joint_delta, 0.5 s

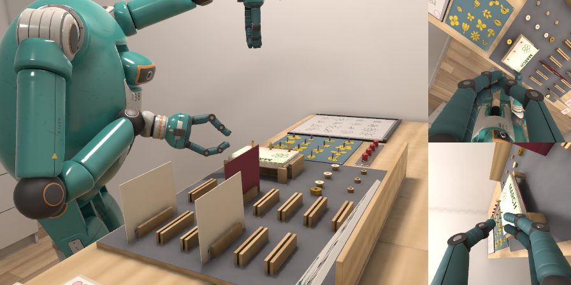R joints 3 29 -51 139 129 68 46, 370 -121 105, 97 3 -24, -22 -24 -95, 13, tips 0 -16 145, 12 15 147, -12 15 147. L joints 113 31 -66 74 -77 104 -21, 468 -18 336, 0 0 -100, -1 -100 0, 0, tips 0 5 145, 12 -3 146, -12 -3 146. Torso joints 478. Base. Camera 312 -1148 375, 3 96 -26, 100 -4 -5

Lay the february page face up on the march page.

R617540603491679517458501t500500500i500501500m500501500 L499500500499500500500500t500499499i500501500m500501500
